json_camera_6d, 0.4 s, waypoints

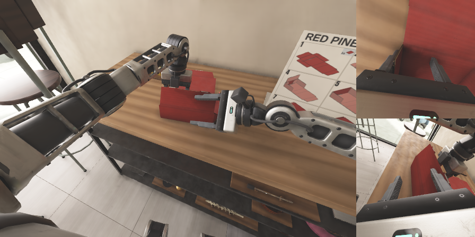R 59 -26 432, -83 -9 54, 19 -97 13, 70. L -7 -90 603, -2 72 70, 98 16 -13, 73. Base. Head 11 47. Camera 1253, 0 -68 -73
{"right": {"position": [0.059, -0.026, 0.432], "rotation": [-0.518, -0.210, -0.829, 0.187, -0.974, 0.129], "gripper": 0.070}, "left": {"position": [-0.007, -0.090, 0.603], "rotation": [0.200, -0.680, 0.705, 0.980, 0.156, -0.127], "gripper": 0.073}, "base": [0.000, 0.000, 0.000], "head": [0.200, 0.820]}

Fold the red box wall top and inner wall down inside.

{"right": {"position": [0.057, -0.031, 0.452], "rotation": [-0.334, -0.191, -0.923, 0.194, -0.972, 0.131], "gripper": 0.070}, "left": {"position": [-0.009, -0.075, 0.616], "rotation": [0.193, -0.666, 0.720, 0.979, 0.179, -0.097], "gripper": 0.075}, "base": [0.000, 0.000, 0.000], "head": [0.201, 0.819]}
